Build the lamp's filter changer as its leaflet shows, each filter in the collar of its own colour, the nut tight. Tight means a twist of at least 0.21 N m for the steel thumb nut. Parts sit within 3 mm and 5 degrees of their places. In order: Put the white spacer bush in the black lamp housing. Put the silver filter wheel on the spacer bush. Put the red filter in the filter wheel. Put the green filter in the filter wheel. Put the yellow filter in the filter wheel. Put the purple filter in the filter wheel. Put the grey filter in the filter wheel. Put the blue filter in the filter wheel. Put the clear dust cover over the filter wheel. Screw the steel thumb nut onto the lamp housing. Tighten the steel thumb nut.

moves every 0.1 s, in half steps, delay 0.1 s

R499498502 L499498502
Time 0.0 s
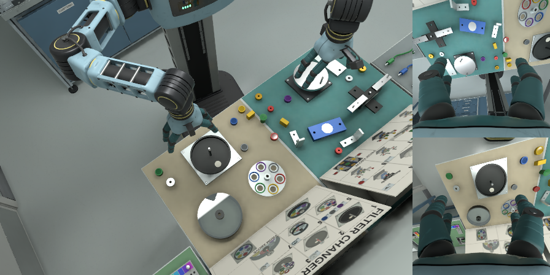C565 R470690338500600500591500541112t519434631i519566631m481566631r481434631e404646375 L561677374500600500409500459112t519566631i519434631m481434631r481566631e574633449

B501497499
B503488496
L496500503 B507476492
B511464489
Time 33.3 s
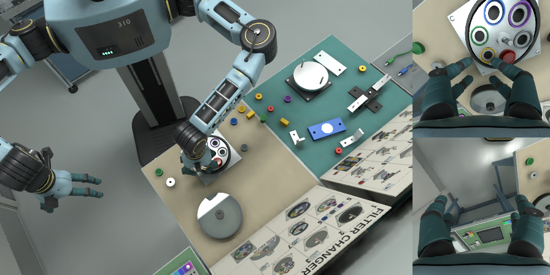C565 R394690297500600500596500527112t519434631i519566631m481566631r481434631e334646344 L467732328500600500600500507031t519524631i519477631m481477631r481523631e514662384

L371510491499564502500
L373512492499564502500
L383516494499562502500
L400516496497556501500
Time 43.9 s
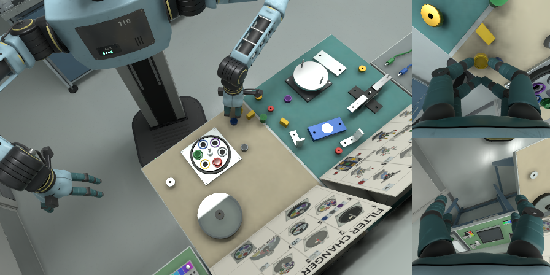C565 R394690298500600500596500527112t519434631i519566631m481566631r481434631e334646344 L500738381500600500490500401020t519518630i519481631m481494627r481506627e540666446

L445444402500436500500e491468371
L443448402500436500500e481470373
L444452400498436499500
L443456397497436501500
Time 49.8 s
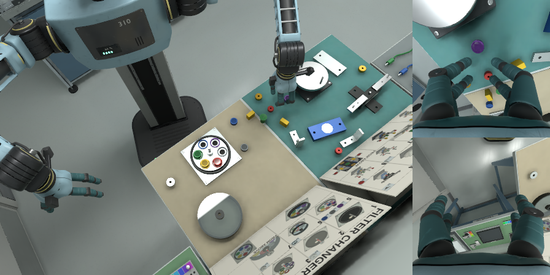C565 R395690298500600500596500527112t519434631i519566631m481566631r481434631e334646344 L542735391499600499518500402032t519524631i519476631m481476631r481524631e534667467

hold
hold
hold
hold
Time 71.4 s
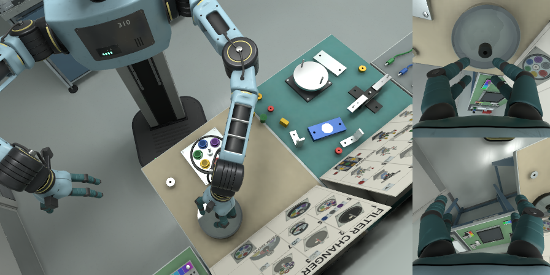C565 R394690297500600500596500527112t519434631i519566631m481566631r481434631e334646344 L484728289479594475579501438037t519526631i519473631m481474631r481526631e507667379

L503502499
L501500503498498499500
L501500503
hold
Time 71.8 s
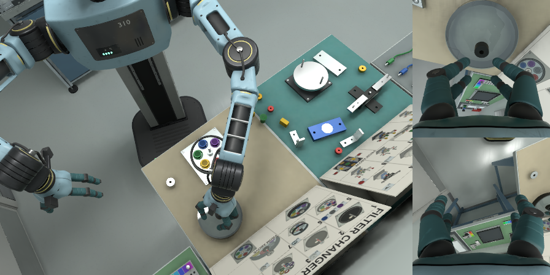C565 R394690297500600500596500527112t519434631i519566631m481566631r481434631e334646344 L484729288480594472583500444037t519526631i519473631m481474631r481526631e507667379

hold
L498512504
L501526503
L501534503
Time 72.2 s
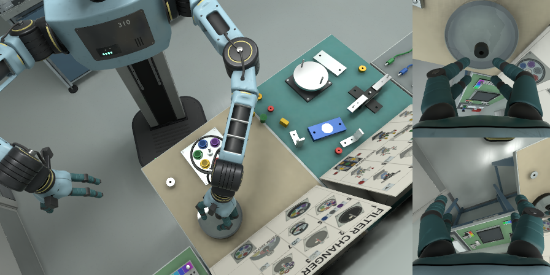C565 R394690297500600500596500527112t519434631i519566631m481566631r481434631e334646344 L484731288481594472583500444037t519526631i519473631m481474631r481526631e507667379

L501530503t500494500i500506500m500505500r500495500
L498522504t500497500i500503499m500502500r500498500
L498514504t500492498i500514496m500513497r500487497
L500508504t500495500i500505500m500504500r500496500
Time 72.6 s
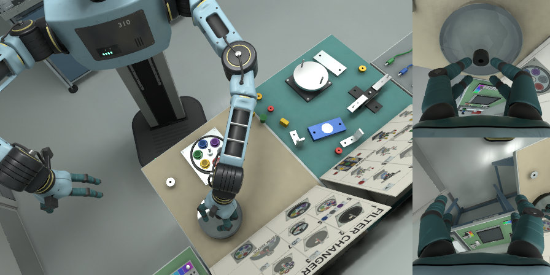C565 R394690297500600500596500527112t519434631i519566631m481566631r481434631e334646344 L484735288481594472583500444030t519523631i519477631m481476631r481524631e506669379

Lm500504501r500496501
Lt500502501i500496501m500502501r500498501
Lm500503501r500497501
Lt500494498i500510497m500508497r500492497
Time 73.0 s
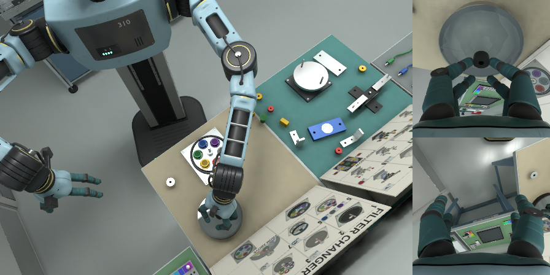C565 R394690297500600500596500527112t519434631i519566631m481566631r481434631e334646344 L484736288481594472583500444026t519521631i519479631m481482631r481518631e506670379

Lt500484495i500523492m500519492r500481492
Lt500478491i500533485m500528485r500472485
L499486506t500482493i500527488m500519490r500481490
L498466513500498500500t500481492i500528487m500514492
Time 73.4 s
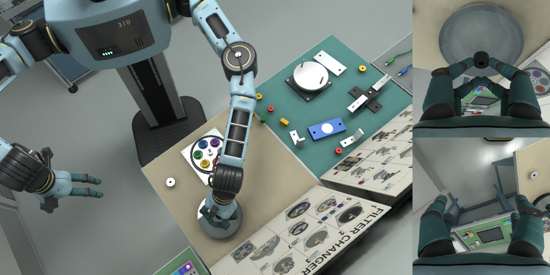C565 R394690297500600500596500527112t519434631i519566631m481566631r481434631e334646344 L484736288481594472583500444020t519518630i519482630m481495626r481505626e506670379

L497444530500490500500i500528486m500514492r500486492
Re505498498 L494430555500478500500t500480492i500529486m500515492r500485492e559444539
L491426582500468500500t500479491i500531484m500517490r500483490
L489430606500460500500
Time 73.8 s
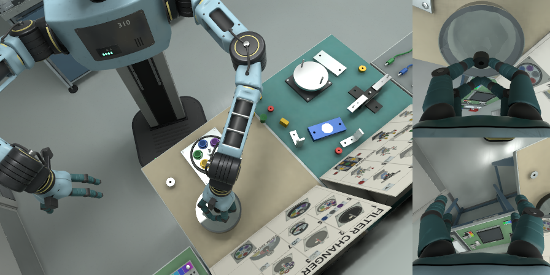C565 R394690297500600500596500527112t519434631i519566631m481566631r481434631e334645344 L484726295484594470588499452020t519518630i519482630m481495626r481505626e515662385

L487440618502458501500
L487450625502456501500
L485460628502456501500
L484468630502456501500
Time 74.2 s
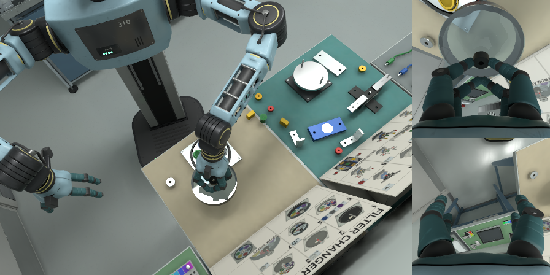C565 R394690297500600500596500527112t519434631i519566631m481566631r481434631e334645344 L482717315492594466597499476020t519518630i519482630m481495626r481505626e527653398

L486478626502456501500
L486490616502456501500
L491504593504462502500e518492537
L493516565504468502500
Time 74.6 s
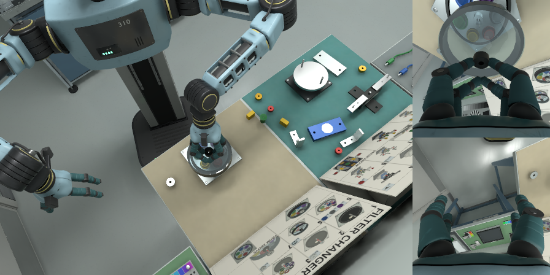C565 R394690298500600500596500527112t519434631i519566631m481566631r481434631e334645344 L480714335500593464600500501020t519518630i519482630m481495626r481505626e532651409

L498526537504478502500
L498536517
L498540508
L498536504
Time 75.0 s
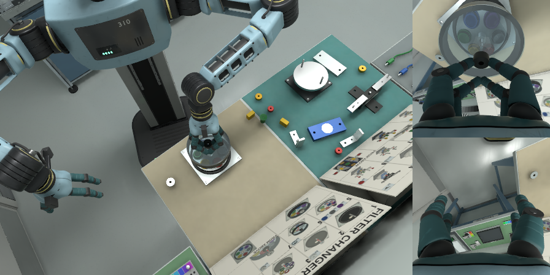C565 R394690297500600500596500527112t519434631i519566631m481566631r481434631e334645344 L480720339503594466599500510020t519518630i519482630m481495626r481505626e533653409

L498524504
L499512502
hold
hold
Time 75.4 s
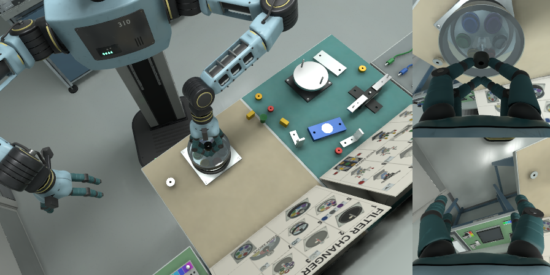C565 R394690297500600500596500527112t519434631i519566631m481566631r481434631e334645344 L480723339503594466599500510020t519518630i519482630m481495626r481505626e533654409

hold
L501504503
L501508503
L501510503
L499510502
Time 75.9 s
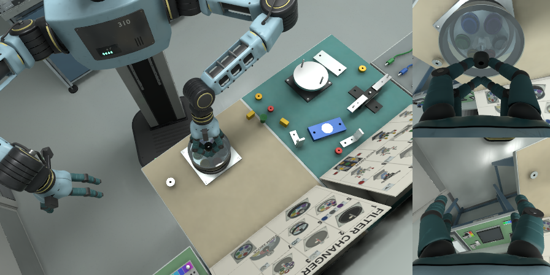C565 R394690297500600500596500527112t519434631i519566631m481566631r481434631e334645344 L480724339503594466599500510020t519518630i519482630m481495626r481505626e533654408

L499510502
L499510502
hold
hold
